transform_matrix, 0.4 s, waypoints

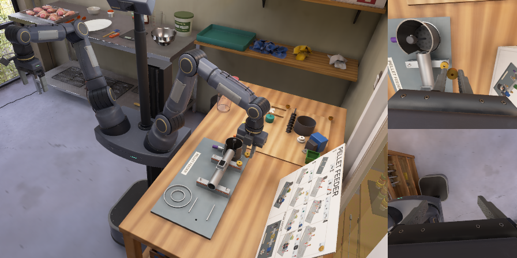R 297 -341 249, 0 0 -100, 0 -100 0, 110. L 120 600 121, 0 0 -100, 12 99 0, 24. Base. Camera 995 732 910, -72 -31 -62, -43 90 5
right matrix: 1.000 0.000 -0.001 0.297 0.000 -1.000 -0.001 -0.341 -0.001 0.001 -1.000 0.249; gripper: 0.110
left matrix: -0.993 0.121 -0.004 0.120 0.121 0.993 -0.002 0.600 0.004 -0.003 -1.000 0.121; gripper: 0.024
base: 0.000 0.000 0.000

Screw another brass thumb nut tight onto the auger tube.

right matrix: 1.000 0.000 0.000 0.298 0.000 -1.000 -0.001 -0.341 0.000 0.001 -1.000 0.249
left matrix: -1.000 0.025 -0.001 0.244 0.025 1.000 -0.004 0.580 0.001 -0.004 -1.000 0.117; gripper: 0.000
